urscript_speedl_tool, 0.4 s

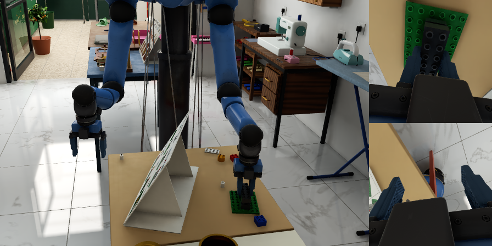R -330 673 1201, 0 100 0, -100 0 7, 94. L 236 774 1126, 0 100 0, -100 0 4, 30. Base. Camera 825, 1 41 91, 100 -2 0

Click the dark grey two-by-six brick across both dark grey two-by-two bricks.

speedl(in_tool([0.000, 0.000, 0.000, 0.00, 0.00, 0.00]), a=5) # right
rq_move(0) # right
speedl(in_tool([0.000, 0.000, 0.005, 0.00, 0.00, -0.02]), a=5) # left
rq_move(255) # left
set_base([0.000, 0.000, 0.000])
